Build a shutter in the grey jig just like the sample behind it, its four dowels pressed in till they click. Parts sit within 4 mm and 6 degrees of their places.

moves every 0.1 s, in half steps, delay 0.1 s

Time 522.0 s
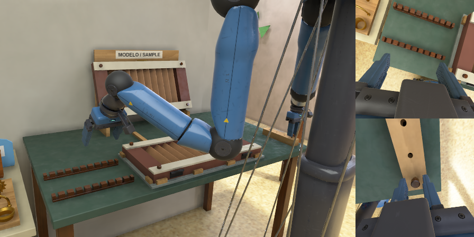C517 R662629619500600500584500555027e633554546 L443587466466585540576500565094e535569428

R500498500
hold
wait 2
R500480500
R500458500
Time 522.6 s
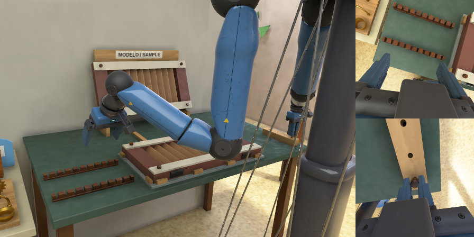C517 R662629619500600500584500555017e633554546 L443587466466585540576500565094e535569428

R500440500
R496434496
R477440482
R455452464
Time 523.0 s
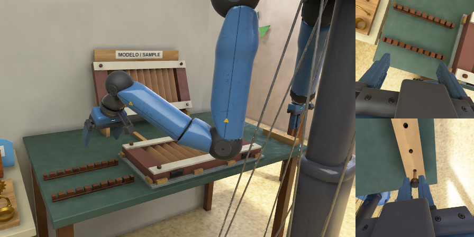C517 R661617619500600500584500555017e632555544 L443587466466585539576500565094e535569428

R434474449
R419492438
R411500433
R411502433
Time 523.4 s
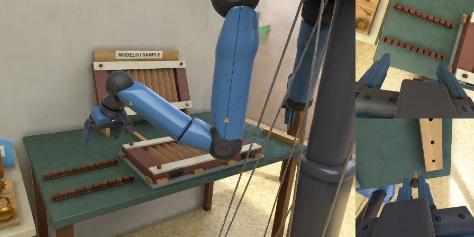C517 R648610608500600501584499555017e624562532 L443587466466585539576500565094e535569428

R413502433
R413502433
R413502433
R413502433
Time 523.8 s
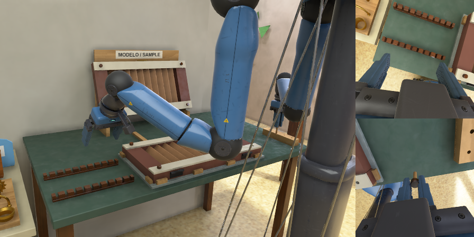C517 R628610594501600500584499555017e617568516 L443587466466585539576500565094e535569428

R411502433
R411502433
R415502435
R422504440
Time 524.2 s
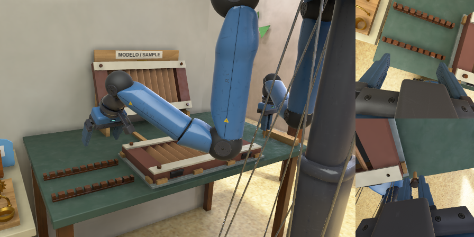C517 R609610579501600500584499555017e614569501 L443587466466585539576500565094e535569428

R445512456
R468518473
R485514489
hold
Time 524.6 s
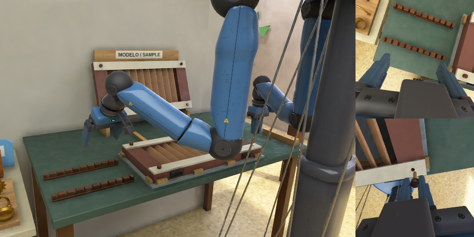C517 R596612569500600500584500555017e616569493 L443587466466585540576500565094e535569428

hold
hold
R500506500
R500514502500500502500
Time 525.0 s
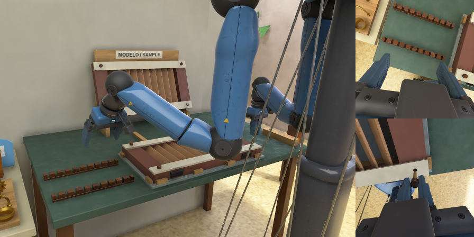C517 R596613569500600500584500555017e616569493 L443587466466585540576500565094e535569428

R500520502
R500520500
R500518500
R500518500
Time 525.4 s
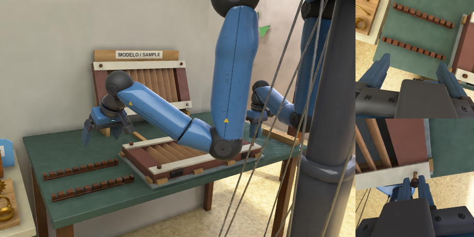C517 R596617569499600500584501555017e616569493 L443587466466585540576500565094e535569428

R500516500
R500514500500500500511
R500508500
hold
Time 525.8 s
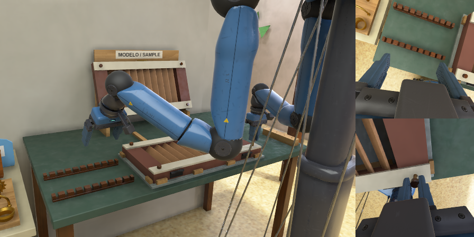C517 R596620569499600500584501555017e616569492 L443587466466585540576500565094e535569428

hold
hold
R500500500
R500498498
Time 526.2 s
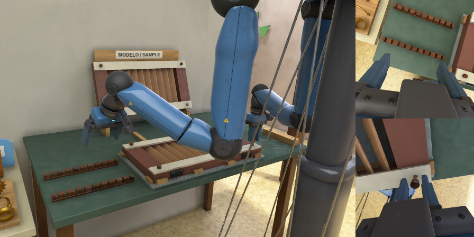C517 R596621569499600500584501555028e616569492 L443587466466585539576500565094e535569428

R500484498
R500474500500500498500
R500482500
R500494500
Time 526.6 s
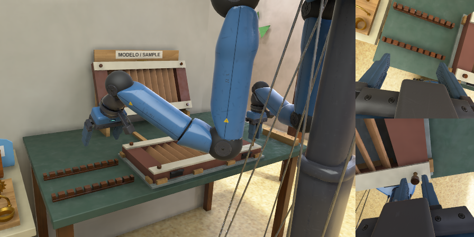C517 R596618569500600500584500555028e616569492 L443587466466585540576500565094e535569428

hold
R500500500500500500472
hold
hold
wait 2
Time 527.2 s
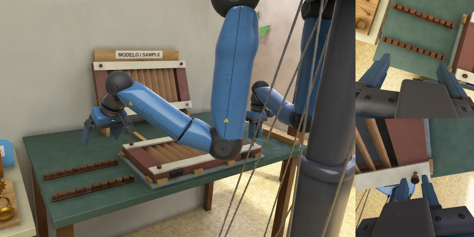C517 R596617569500600500584500555021e616569493 L443587466466585540576500565094e535569428

hold
hold
hold
R500500500
R500510500
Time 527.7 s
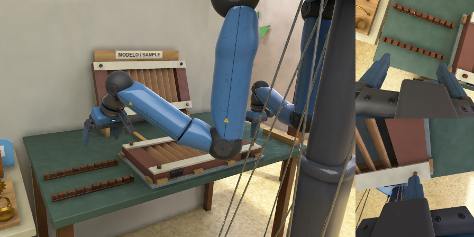C517 R596617569500600500584500555000e616569493 L443587466466585540576500565094e535569428

R500520500
R502522500
R502526500
R500528500
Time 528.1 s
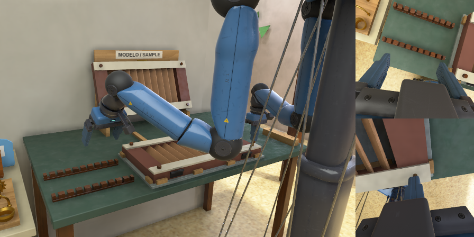C517 R596620569500600500584500555000e616569492 L443587465466585540576500565094e535569428

R500530500
R500522502
hold
hold
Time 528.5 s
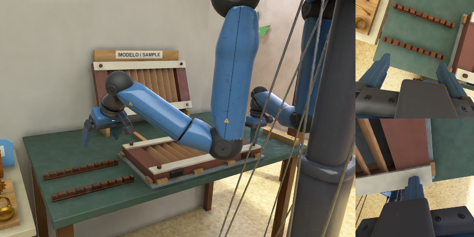C517 R596624569500600500584500555000e616569492 L443587465466585540576500565094e535569428

hold
R500516500
R500524500
R500526500
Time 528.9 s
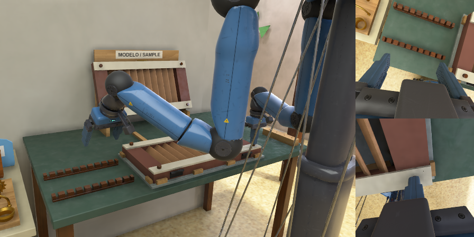C517 R596624569500600500584500555000e616569492 L443587465466585540576500565094e535569428

hold
hold
hold
R500510502
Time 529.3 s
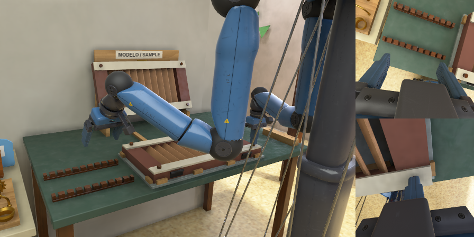C517 R596624569500600500584500555000e616569492 L443587465466585540576500565094e535569428

R500500502500500500528
R500496502
hold
hold
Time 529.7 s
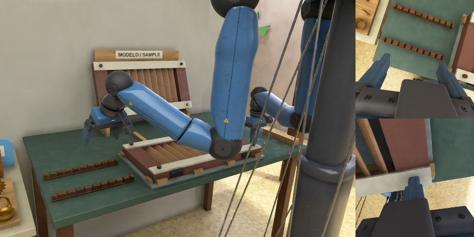C517 R596624570500600500584500555003e616569492 L443587466466585539576500565094e535569428

hold
hold
R500502500
R500510500
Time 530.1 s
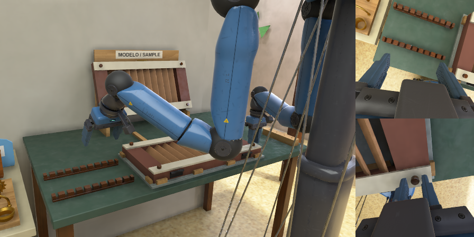C517 R596624569500600500584500555028e616569492 L443587465466585540576500565094e535569428

R500514500
R500510500
hold
hold
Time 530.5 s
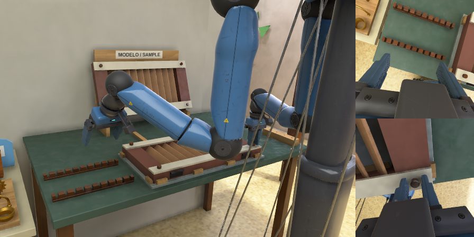C517 R596626569500600500584500555028e616569492 L443587466466585540576500565094e535569428

R500500500500500500472
R500500500
hold
hold
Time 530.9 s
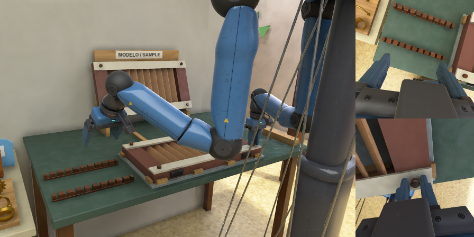C517 R596626569500600500584500555018e616569492 L443587466466585540576500565094e535569428

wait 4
R500496500
R500494500
hold
R500494500
hold
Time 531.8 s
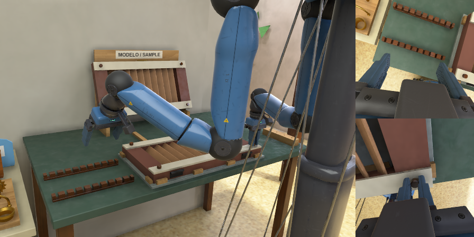C517 R596626569500600500584500555017e616569492 L443587466466585539576500565094e535569428

hold
R500500500
R500504500500500500515
R500502500
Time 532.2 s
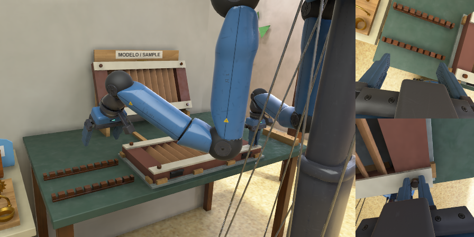C517 R596626569500600500584500555017e616569492 L443587466466585540576500565094e535569428

hold
hold
hold
hold
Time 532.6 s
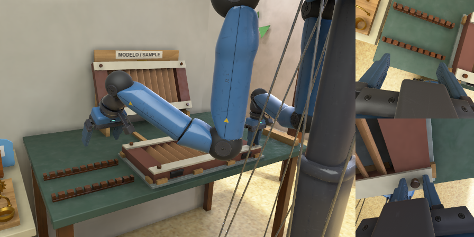C517 R596626569500600500584500555032e616569492 L443587466466585540576500565094e535569428

R500496498
R500474498
R500452500
R500440500
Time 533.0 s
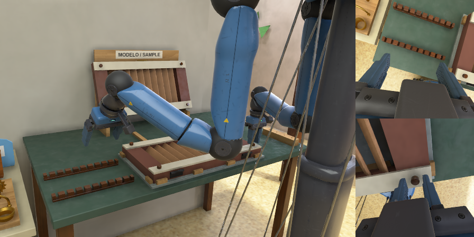C517 R596622569500600500584500555032e616569492 L443587466466585540576500565094e535569428

R500438500500500500540
R500450500498500500540
R500464502498500500540
R500482502500500500540
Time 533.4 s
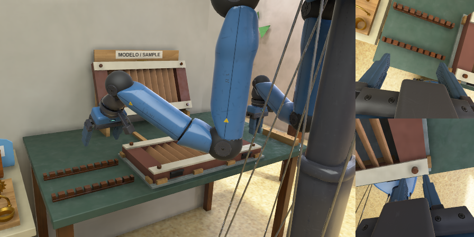C517 R596610569500600500584500555032e616569493 L443587466466585540576500565094e535569428

R500496500500500500540
R500500498500500500540
R500500498500500500527
R500500500
